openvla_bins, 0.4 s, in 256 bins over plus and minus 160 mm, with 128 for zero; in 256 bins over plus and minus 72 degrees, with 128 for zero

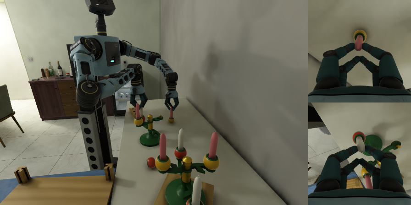R -91 24 914, 9 94 33, 97 0 -25, 12, tips 18 -10 130, 19 18 131, -19 5 131, -19 -6 131. L 130 38 1088, 5 95 31, -87 -11 48, 12, tips 19 11 130, 19 -17 130, -19 -5 131, -19 6 131. Base. Camera 532, -2 -94 -35

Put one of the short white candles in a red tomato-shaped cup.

128 127 128 128 128 128 41 128 118 131 127 144 133 128 144 135 128 112 135 128 126 128 128 128 128 42 128 138 131 128 113 133 128 112 135 128 145 136 128 128 128
